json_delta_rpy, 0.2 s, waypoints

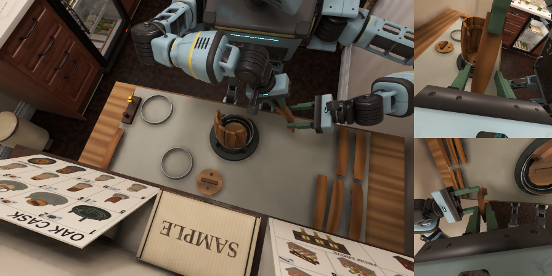R 417 129 289, -6 47 -88, 6 -88 -47, 13. L 412 183 218, 6 -88 -48, -100 -8 1, 54. Base. Camera 790 72 929, -31 -19 -93, -27 96 -11

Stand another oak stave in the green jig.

{"right": {"position": {"x": 8.9, "y": -9.5, "z": 3.1}, "rotation": {"roll": -4.5, "pitch": -0.2, "yaw": -3.5}, "grip": 0.00}, "left": {"position": {"x": -0.5, "y": 25.9, "z": 7.9}, "rotation": {"roll": 1.3, "pitch": 1.2, "yaw": 2.1}, "grip": 0.46}, "base": {"forward": 0.1, "left": 0.0, "turn_left": 0.0}}
